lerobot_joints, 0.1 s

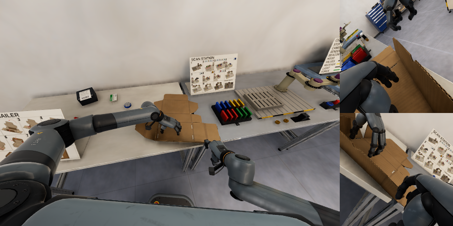R joints -9 76 -52 141 -13 -53 78, 362 -191 74, 7 0 -100, 98 16 7, 29, tips 18 16 108, 27 77 109, 6 44 75, -13 40 67. L joints 48 48 -69 102 86 -45 -37, 495 26 45, 0 -3 -100, -3 100 -3, 84, tips 16 4 124, 28 -97 125, 6 -97 124, -17 -98 121. Torso joints 714. Base. Head 4 50. Camera 127 5 665, 65 4 -76, 6 -100 0
{"right_j1.pos": -8.7, "right_j2.pos": 75.6, "right_j3.pos": -51.7, "right_j4.pos": 140.7, "right_j5.pos": -12.6, "right_j6.pos": -53.3, "right_j7.pos": 77.8, "right_grip.pos": 30, "right_thumb_x.pos": 17.5, "right_thumb_y.pos": 15.5, "right_thumb_z.pos": 107.6, "right_index_x.pos": 26.8, "right_index_y.pos": 77.2, "right_index_z.pos": 109.1, "right_middle_x.pos": 5.6, "right_middle_y.pos": 43.9, "right_middle_z.pos": 74.7, "right_ring_x.pos": -13.1, "right_ring_y.pos": 40.3, "right_ring_z.pos": 66.9, "left_j1.pos": 47.5, "left_j2.pos": 48.0, "left_j3.pos": -68.5, "left_j4.pos": 102.1, "left_j5.pos": 85.7, "left_j6.pos": -45.3, "left_j7.pos": -37.4, "left_grip.pos": 87, "left_thumb_x.pos": 16.5, "left_thumb_y.pos": 3.6, "left_thumb_z.pos": 123.7, "left_index_x.pos": 28.1, "left_index_y.pos": -96.8, "left_index_z.pos": 124.9, "left_middle_x.pos": 5.6, "left_middle_y.pos": -96.8, "left_middle_z.pos": 124.5, "left_ring_x.pos": -17.1, "left_ring_y.pos": -97.6, "left_ring_z.pos": 121.2, "t1.pos": 714.3, "forward.pos": 0.0, "left.pos": 0.0, "turn_left.pos": 0.0, "pan.pos": 3.7, "tilt.pos": 49.7}

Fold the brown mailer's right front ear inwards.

{"right_j1.pos": -8.3, "right_j2.pos": 75.1, "right_j3.pos": -52.0, "right_j4.pos": 140.5, "right_j5.pos": -12.2, "right_j6.pos": -53.8, "right_j7.pos": 77.3, "right_grip.pos": 30, "right_thumb_x.pos": 17.7, "right_thumb_y.pos": 15.7, "right_thumb_z.pos": 108.1, "right_index_x.pos": 27.1, "right_index_y.pos": 77.2, "right_index_z.pos": 109.1, "right_middle_x.pos": 5.6, "right_middle_y.pos": 43.9, "right_middle_z.pos": 74.9, "right_ring_x.pos": -13.1, "right_ring_y.pos": 40.2, "right_ring_z.pos": 67.1, "left_j1.pos": 46.4, "left_j2.pos": 48.5, "left_j3.pos": -69.2, "left_j4.pos": 103.6, "left_j5.pos": 83.9, "left_j6.pos": -44.2, "left_j7.pos": -36.4, "left_grip.pos": 87, "left_thumb_x.pos": 16.3, "left_thumb_y.pos": 3.7, "left_thumb_z.pos": 123.7, "left_index_x.pos": 27.9, "left_index_y.pos": -97.0, "left_index_z.pos": 124.9, "left_middle_x.pos": 5.6, "left_middle_y.pos": -97.0, "left_middle_z.pos": 124.5, "left_ring_x.pos": -17.1, "left_ring_y.pos": -98.1, "left_ring_z.pos": 121.0, "t1.pos": 714.3, "forward.pos": 0.0, "left.pos": 0.0, "turn_left.pos": 0.0, "pan.pos": 3.6, "tilt.pos": 49.7}
